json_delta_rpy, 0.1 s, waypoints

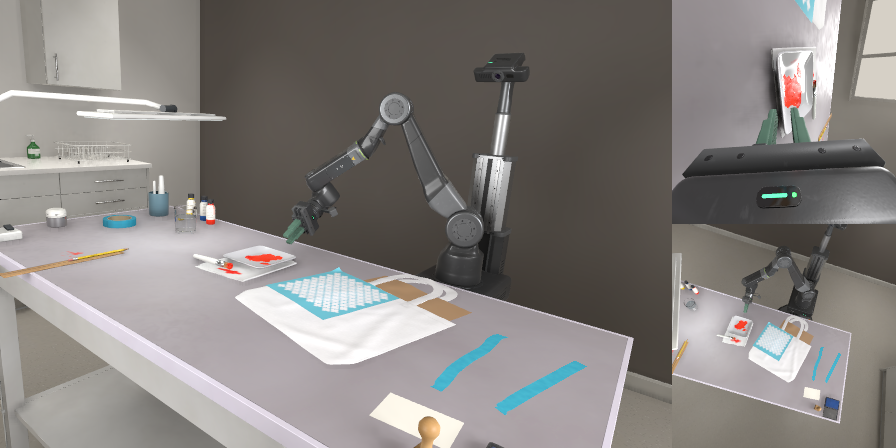R 393 -454 57, 84 1 -54, 54 0 84, 19. Camera 1458 490 450, -79 -57 -23, -59 80 7

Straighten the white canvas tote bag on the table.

{"arm": {"position": {"x": 6.6, "y": 3.9, "z": 5.5}, "rotation": {"roll": -0.6, "pitch": 0.6, "yaw": 0.1}, "grip": 0.00}}
